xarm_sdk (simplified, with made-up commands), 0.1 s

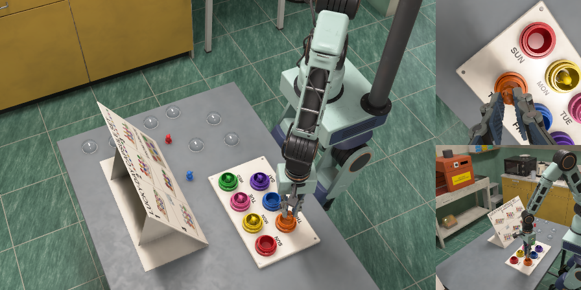R 276 278 902, 0 0 -100, 92 -39 0, 16. Base. Camera 786 894 2160, -27 -57 -78, -90 43 0
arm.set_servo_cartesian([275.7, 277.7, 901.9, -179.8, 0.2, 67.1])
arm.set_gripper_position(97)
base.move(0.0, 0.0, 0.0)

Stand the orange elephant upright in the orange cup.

arm.set_servo_cartesian([274.9, 273.7, 896.9, -179.8, 0.2, 67.1])
arm.set_gripper_position(56)
base.move(-0.1, 0.0, 0.0)
